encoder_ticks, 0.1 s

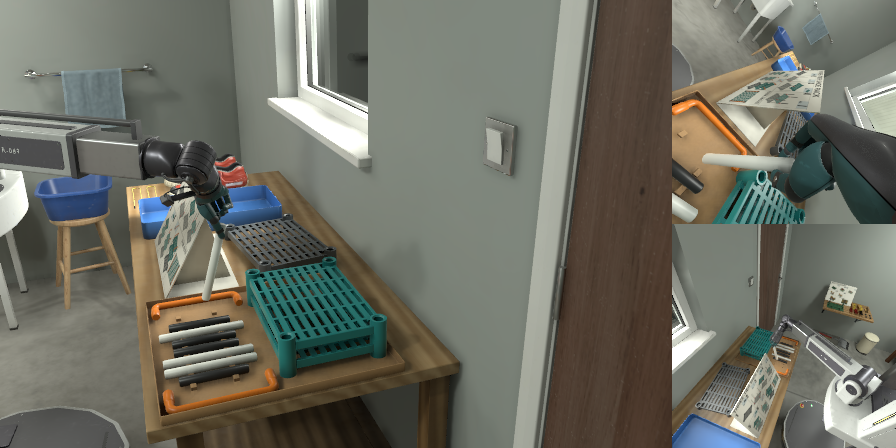R joints 28 88 128 39 -97 -129, 619 -168 224, 31 3 -95, -13 99 0, 1, tips 15 34 122, 16 65 122, 7 34 78, -8 30 71, -17 31 64. Torso joints 702. Base. Camera 618 -1507 738, 19 91 -36, 98 -21 -2
2364,3047,128,2497,949,575,1,15,34,122,16,65,122,7,34,78,-8,30,71,-17,31,64,702,0,0,2048

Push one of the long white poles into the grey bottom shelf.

2363,3048,128,2497,950,576,0,16,39,120,16,61,122,7,34,79,-8,30,70,-17,31,65,702,0,0,2048
